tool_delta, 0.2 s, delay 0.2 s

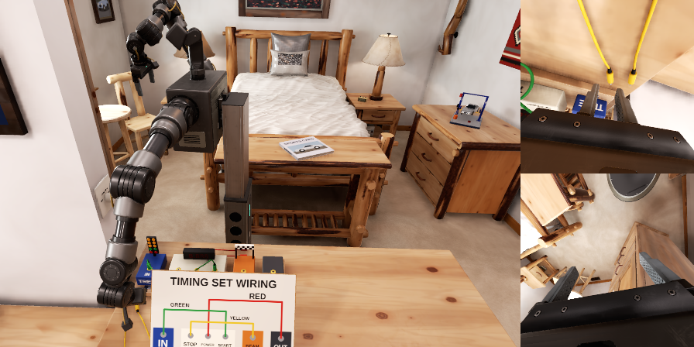R -532 415 1503, -3 96 29, -22 27 -94, 110. L -407 927 709, -6 85 53, -99 0 -12, 30. Base. Camera 1796, 1 51 86, 100 -2 0

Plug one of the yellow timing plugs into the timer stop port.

R500500500 L519501528500500500500 B500500500
